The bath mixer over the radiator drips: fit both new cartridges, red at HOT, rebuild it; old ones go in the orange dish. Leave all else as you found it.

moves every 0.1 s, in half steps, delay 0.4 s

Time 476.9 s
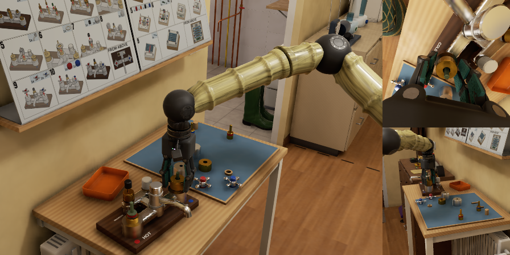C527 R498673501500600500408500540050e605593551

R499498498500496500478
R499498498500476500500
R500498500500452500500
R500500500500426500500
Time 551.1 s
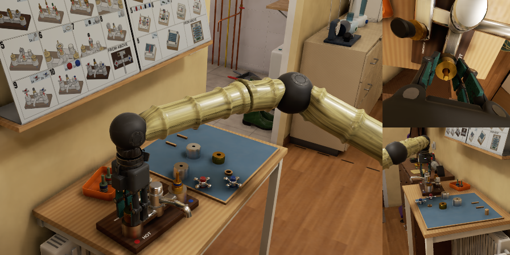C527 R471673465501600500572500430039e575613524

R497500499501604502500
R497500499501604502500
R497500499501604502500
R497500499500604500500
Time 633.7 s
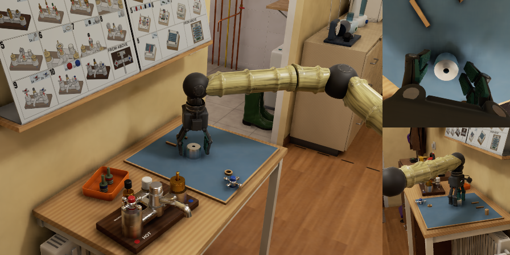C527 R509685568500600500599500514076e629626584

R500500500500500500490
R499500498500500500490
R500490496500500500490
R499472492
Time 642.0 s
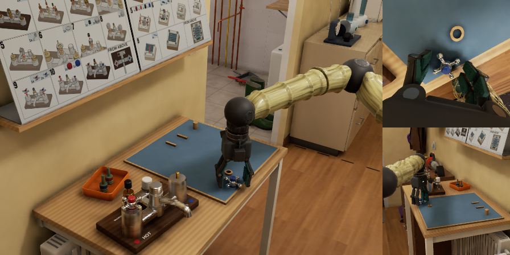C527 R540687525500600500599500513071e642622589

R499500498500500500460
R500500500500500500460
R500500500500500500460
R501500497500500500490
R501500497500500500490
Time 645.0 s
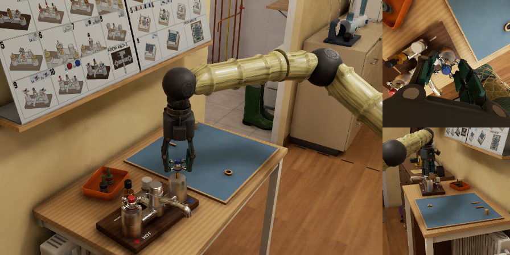C527 R498657501500600500599500510049e604605558

R501506497
R499508498
R499508498
R500508500
R502508499
R502508499
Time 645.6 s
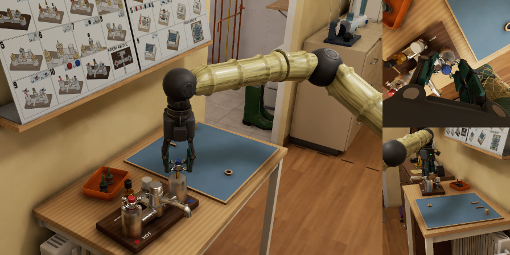C527 R498658501500600500599500510049e604605558

R499508498
R499508498
R502508499
R502508499
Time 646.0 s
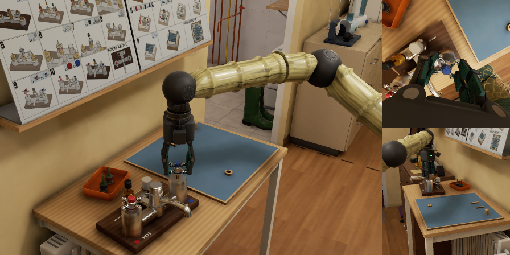C527 R498660501500600500599500510049e604606558

R499510498
R499508498
hold
R500500500
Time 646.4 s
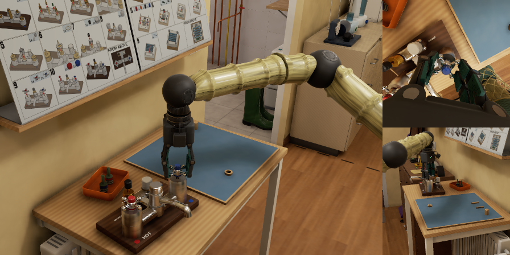C527 R498662501500600500599500510049e603607558

hold
hold
hold
hold
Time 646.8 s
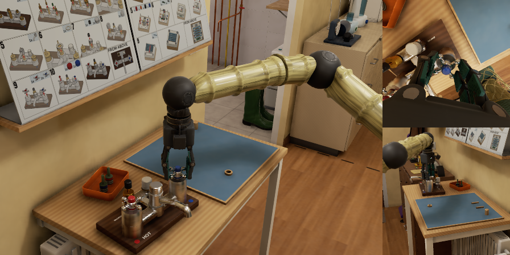C527 R498663501500600500599500510049e603607559

hold
R501508497
R501518497
R499526498
R499534498
R499536498
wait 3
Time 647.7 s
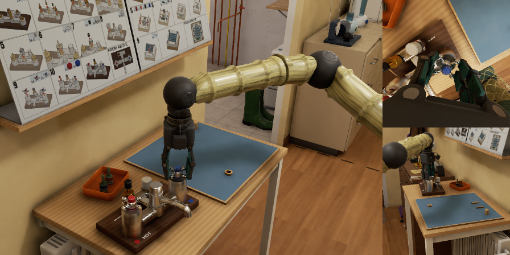C527 R498664501499600500599501510049e603607559

R500514500
R499500498
R499496498
hold
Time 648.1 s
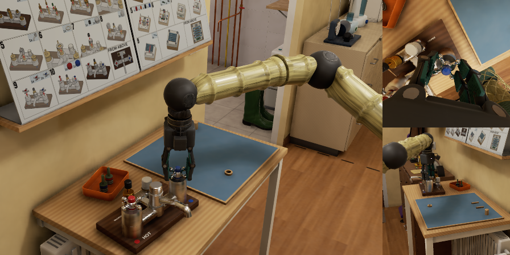C527 R498664501499600500599501511049e603608559

hold
R499500498499500498540
R499502498499500498540
R499500498499500498538
R500496500
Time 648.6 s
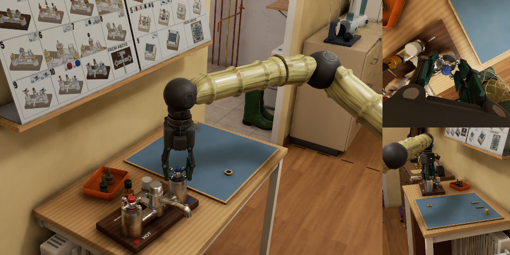C527 R498664501499600500599501511049e604607559

R502488499
R502476499
R507454492
R518436486
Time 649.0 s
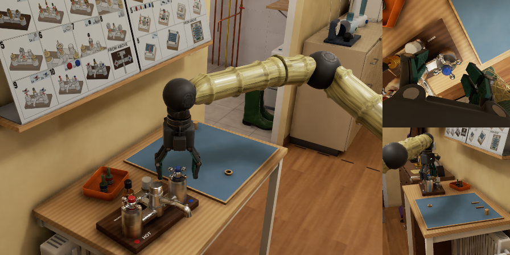C527 R498664500499600500599501511091e603608559

R536428473
R550432460
R558440454
R558452454
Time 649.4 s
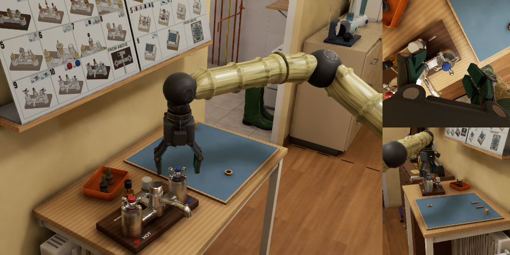C527 R498659500500600500599500511090e604605558

R547466463
R531478475
R514490487
R505496496
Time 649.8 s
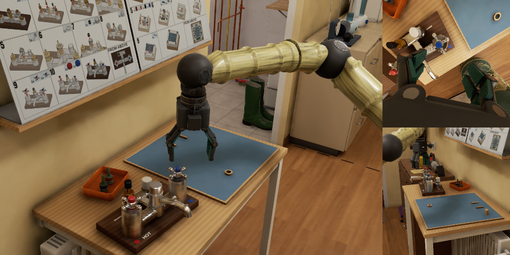C527 R508644493499600500599501511090e609598558

hold
hold
hold
hold
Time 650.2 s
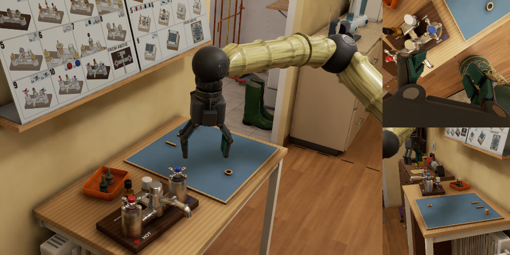C527 R516639487499600500599501511090e612594558

hold
hold
hold
hold
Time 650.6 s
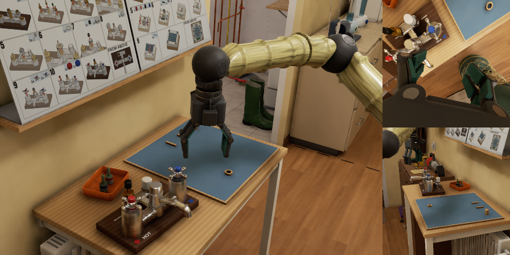C527 R516639487500600500599500511090e612594558

hold
hold
hold
hold
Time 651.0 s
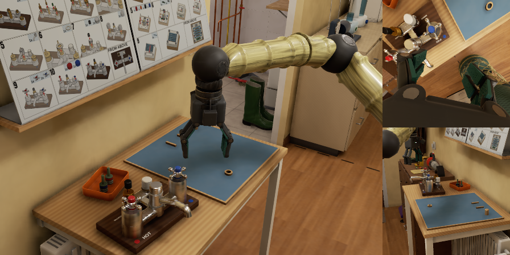C527 R516639487500600500599500511090e612594558

done
